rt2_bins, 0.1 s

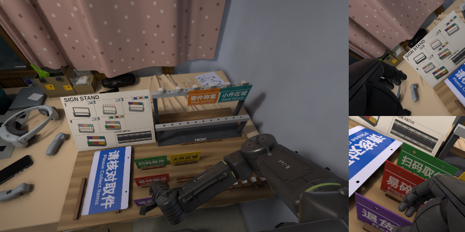R 295 53 134, -13 34 -93, 99 0 -14, 20, tips 12 23 105, 20 55 105, 6 56 105, -8 34 55, -18 32 50. L 266 386 582, 0 0 -100, -100 0 0, 81, tips 13 10 103, 18 -89 104, 3 -90 105, -11 -90 102, -24 -88 86. Base. Head -8 50. Camera 128 -9 821, 64 -9 -77, -14 -99 0

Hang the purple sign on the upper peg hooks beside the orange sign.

0 128 128 128 128 128 128 191 128 128 128 128 128 128 128 128 128 128 128 128 128 128 128 128 128 128 128 128 128 0 128 128 128 128 128 128 128 128 128 128 128 128 128 128 128 128 128 128 128 128
